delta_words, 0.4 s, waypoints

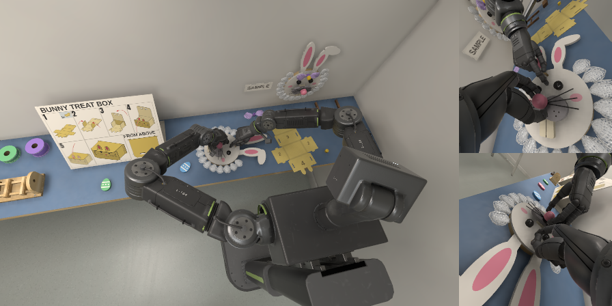R 121 996 494, -4 100 -1, -99 -4 -14, 0, tips 28 66 79, 24 92 102, 5 34 54, -9 31 49, -19 31 46. L 15 960 467, -3 100 -2, -78 -4 -63, 32, tips 13 -17 104, 20 -62 105, 6 -61 105, -8 -33 54, -18 -33 48. Base. Camera 1019, 6 91 41, 100 -7 0

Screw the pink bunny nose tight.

R right 2 down 8 away 1 tipright 2t500500500i499486504m500500501r500500500l500500500 L right 4 up 1 away 1 tipaway 1 ccw 51 tipright 1 open 1t500500500i500501500m500500500r499500501l500500501 B500500500
